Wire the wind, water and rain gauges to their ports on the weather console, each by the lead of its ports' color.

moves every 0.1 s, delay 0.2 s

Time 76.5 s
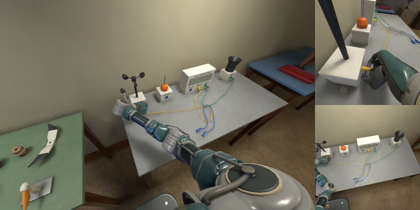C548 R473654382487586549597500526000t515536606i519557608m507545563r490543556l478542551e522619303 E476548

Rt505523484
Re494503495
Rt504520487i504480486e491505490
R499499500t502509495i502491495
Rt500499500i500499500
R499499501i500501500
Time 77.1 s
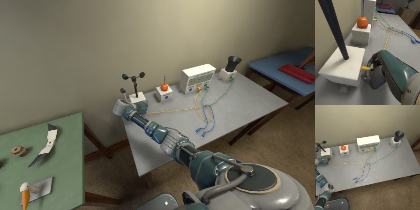C548 R474654382486586549597501526000t515536606i519557608m507545563r490543556l478542551e520620301 E476548

Rt500498500i499502500
R499500499t500497500i499502500
R500499498t500495500i499505500m500500501
R502496494501498502500t501494500i499508499m500499505r500500503l500500503
R505491491503497504500t502497500i499507499m500498507r500498506l500499504
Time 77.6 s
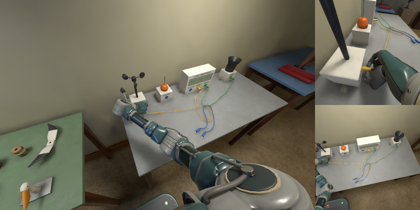C548 R473654382486586549597500526005t515532606i518560609m507545563r490543556l478542551e520620300 E476548

R510486487503494505500i500503499m500499507r500496505l501497506
R515483484502490506500m499500506r500498505l501498503
R521481480498483506500i500499500r500500503e543514487
R526479477494477503500r500501503l500500502e549510487
R529478476492472499500m500500501r500500502e554502493
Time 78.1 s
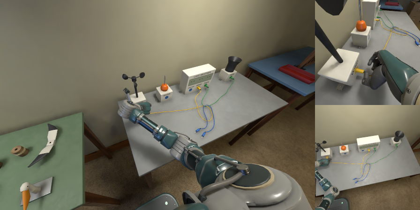C548 R478647377473583549592508538011t517528606i518566607m506543572r490540563l478540557e531625297 E476548

R530479476492469496500m500500501r500500502e557494498
R531480475493468494500r500499501l501500501e557487499
R531480475494469492500e556482499
R532481476495469491500e555477500
R532483476496469490500l500499501e554473499
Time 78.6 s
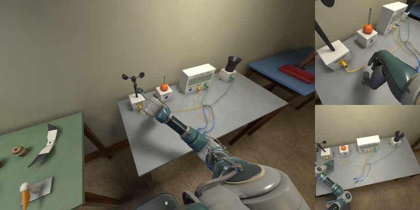C548 R494637362459590517560512579011t517529606i518566608m506543574r490540566l478540559e560625293 E476548

R534484477497470489500
R535485479497471489500
R537487481497472489500
R538490482497472489500
R539492483496473489500
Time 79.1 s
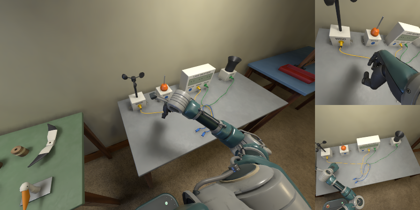C548 R513628350476597493511510599011t517529606i518566608m506543574r490540566l478539560e588610292 E476548

R540494484495474489500
R541496486494474489500
R541498489493475490500e526456483
R541501491491476492500e515480482
R541504492489477493500
